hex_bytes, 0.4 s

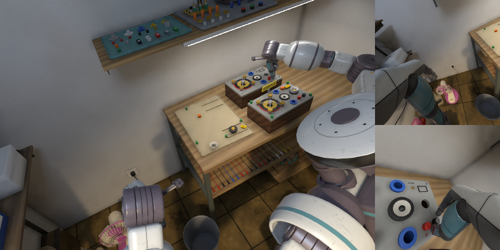R 439 808 1219, 19 98 -8, 41 0 91, 13, tips 21 34 153, 23 81 154, 9 54 88. L -232 651 308, 0 100 0, 69 0 -72, 119, tips 21 14 152, 30 -130 154, 6 -130 154. Base. Camera 944, -11 69 72, 99 16 0

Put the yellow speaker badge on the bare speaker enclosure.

7BD7DB69F8038017C6E5F8088108008008008007F47FE827800800800800800800000800800800800800800800800800800800800
